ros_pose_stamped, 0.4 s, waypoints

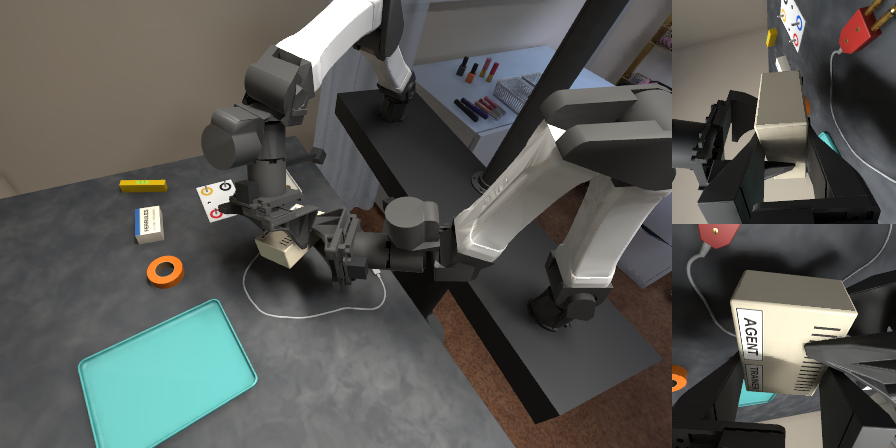R 451 39 115, 11 46 -88, -51 79 35, 70. L 407 38 118, 78 -54 -31, -18 28 -94, 40. Camera 569 392 601, -33 -56 -76, -92 37 13
right_pose: {position: {x: 0.4507, y: 0.0393, z: 0.1146}, orientation: {x: -0.245, y: 0.939, z: 0.215, w: 0.113}}
right_gripper: {position: 0.0698}
left_pose: {position: {x: 0.4068, y: 0.0380, z: 0.1183}, orientation: {x: -0.329, y: 0.739, z: -0.503, w: 0.305}}
left_gripper: {position: 0.0398}

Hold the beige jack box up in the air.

right_pose: {position: {x: 0.4503, y: 0.0393, z: 0.1147}, orientation: {x: -0.244, y: 0.939, z: 0.215, w: 0.113}}
right_gripper: {position: 0.0750}
left_pose: {position: {x: 0.4071, y: 0.0385, z: 0.1180}, orientation: {x: -0.330, y: 0.739, z: -0.502, w: 0.306}}
left_gripper: {position: 0.0349}
